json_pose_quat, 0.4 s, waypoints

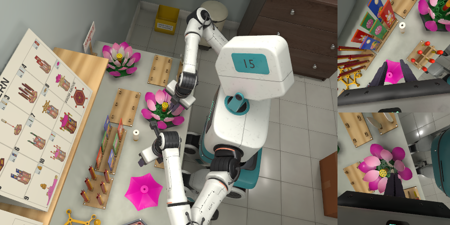R 309 -31 111, 11 -5 -99, -90 41 -12, 2. L 346 260 148, 24 0 -97, -63 -76 -16, 46. Base. Camera 286 651 1265, 3 -49 -87, -96 -27 12
{"right": {"position": [0.309, -0.031, 0.111], "rotation": [0.031, -0.539, 0.840, -0.049], "gripper": 0.002}, "left": {"position": [0.346, 0.260, 0.148], "rotation": [0.042, -0.932, 0.341, -0.116], "gripper": 0.046}, "base": [0.000, 0.000, 0.000]}

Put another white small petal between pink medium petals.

{"right": {"position": [0.309, -0.032, 0.101], "gripper": 0.000}}
